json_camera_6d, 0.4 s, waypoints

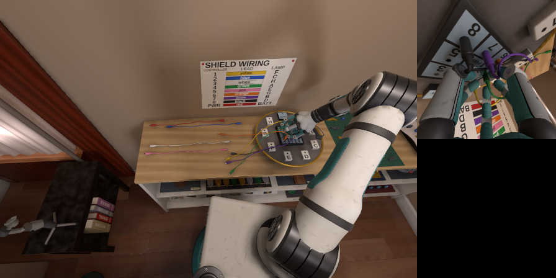R 393 -43 935, -57 36 74, -81 -37 -45, 29, tips 0 -23 147, 19 -7 146, 13 18 147, -13 18 147, -21 -7 147. Base. Camera 864, 0 -53 -85
{"arm": {"position": [0.393, -0.043, 0.935], "rotation": [-0.111, 0.855, -0.507, -0.814, -0.371, -0.448], "gripper": 0.029, "thumb": [0.000, -0.023, 0.147], "index": [0.019, -0.007, 0.146], "middle": [0.013, 0.018, 0.147], "ring": [-0.013, 0.018, 0.147], "little": [-0.021, -0.007, 0.147]}, "base": [0.000, 0.000, 0.000]}

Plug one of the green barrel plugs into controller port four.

{"arm": {"position": [0.403, -0.080, 0.874], "rotation": [-0.096, 0.853, -0.513, -0.901, -0.294, -0.320], "gripper": 0.034, "thumb": [0.000, -0.026, 0.147], "index": [0.026, -0.009, 0.147], "middle": [0.015, 0.021, 0.147], "ring": [-0.015, 0.021, 0.147], "little": [-0.024, -0.008, 0.147]}, "base": [0.000, 0.000, 0.000]}
